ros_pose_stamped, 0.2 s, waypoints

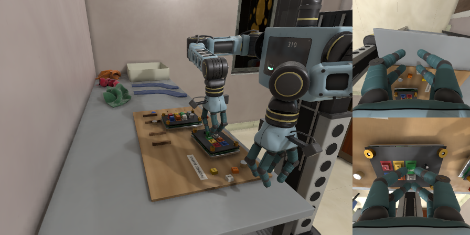R 380 19 69, -7 -1 -100, 7 -100 0, 12, tips 19 -14 131, 19 14 131, -19 6 130, -19 -7 130. L 381 313 92, 0 0 -100, 100 9 0, 22, tips 19 19 132, 19 -19 131, -19 -19 131, -19 19 131. Base. Camera 693 629 403, -25 -89 -39, -96 27 0
right_pose: {position: {x: 0.3802, y: 0.0190, z: 0.0688}, orientation: {x: 0.999, y: 0.036, z: -0.036, w: 0.003}}
right_gripper: {position: 0.0117}
right_thumb: {thumb_x: 0.0186, thumb_y: -0.0143, thumb_z: 0.1310}
right_index: {index_x: 0.0186, index_y: 0.0136, index_z: 0.1310}
right_middle: {middle_x: -0.0186, middle_y: 0.0061, middle_z: 0.1302}
right_ring: {ring_x: -0.0186, ring_y: -0.0067, ring_z: 0.1302}
left_pose: {position: {x: 0.3815, y: 0.3128, z: 0.0925}, orientation: {x: 0.676, y: 0.737, z: 0.000, w: 0.001}}
left_gripper: {position: 0.0222}
left_thumb: {thumb_x: 0.0188, thumb_y: 0.0194, thumb_z: 0.1316}
left_index: {index_x: 0.0186, index_y: -0.0190, index_z: 0.1312}
left_middle: {middle_x: -0.0186, middle_y: -0.0193, middle_z: 0.1309}
left_ring: {ring_x: -0.0186, ring_y: 0.0189, ring_z: 0.1310}
base: {forward: 0.0000, left: 0.0000, turn_left: 0.000}

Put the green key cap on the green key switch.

right_pose: {position: {x: 0.3795, y: 0.0195, z: 0.0676}, orientation: {x: 0.999, y: 0.034, z: -0.037, w: 0.003}}
right_gripper: {position: 0.0000}
right_thumb: {thumb_x: 0.0186, thumb_y: -0.0107, thumb_z: 0.1294}
right_index: {index_x: 0.0186, index_y: 0.0080, index_z: 0.1283}
right_middle: {middle_x: -0.0186, middle_y: 0.0019, middle_z: 0.1283}
right_ring: {ring_x: -0.0186, ring_y: -0.0025, ring_z: 0.1283}
left_pose: {position: {x: 0.3814, y: 0.3128, z: 0.0925}, orientation: {x: 0.676, y: 0.737, z: 0.000, w: 0.001}}
left_gripper: {position: 0.0225}
left_thumb: {thumb_x: 0.0188, thumb_y: 0.0194, thumb_z: 0.1315}
left_index: {index_x: 0.0186, index_y: -0.0191, index_z: 0.1311}
left_middle: {middle_x: -0.0186, middle_y: -0.0189, middle_z: 0.1308}
left_ring: {ring_x: -0.0186, ring_y: 0.0182, ring_z: 0.1309}
base: {forward: 0.0000, left: -0.0001, turn_left: 0.000}
